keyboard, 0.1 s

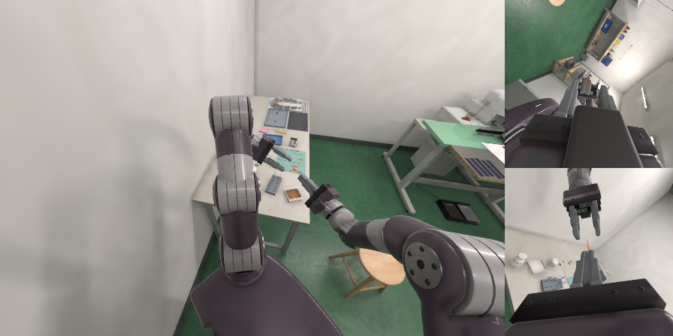R 183 473 382, -44 2 90, 47 -84 25, 0. L 123 457 444, 85 36 -39, 47 -85 24, 40. Camera 963, 0 74 68, 100 0 0

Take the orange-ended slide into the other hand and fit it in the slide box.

L> a3 r1 w1
